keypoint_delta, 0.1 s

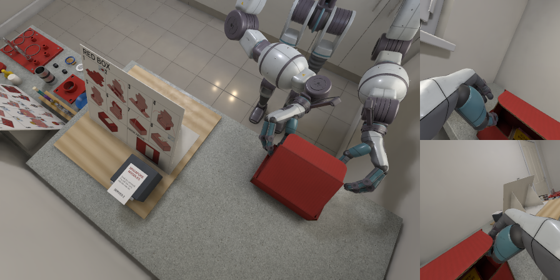R 202 662 229, -21 47 -86, -96 -28 8, 0, tips 25 47 152, 29 72 155, 6 62 152. L 405 657 135, -74 48 -47, -38 28 88, 37, tips 21 -29 153, 30 -86 154, 6 -87 154. Base. Camera 1620, -2 93 37, 100 2 0

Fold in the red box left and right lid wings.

R500501499502502500502502500t499514495i500485495m500497499 L537481501494507520507497486t500511500i500489500m500490500 B500500500
